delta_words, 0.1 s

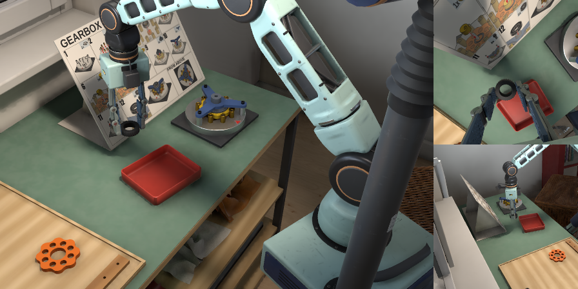R -181 794 1045, 0 100 0, 89 0 46, 47. Base. Camera 903, 2 63 77, 100 -4 0

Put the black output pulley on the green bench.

R left 19 down 38 near 15 tipaway 0 close 10 B500500500
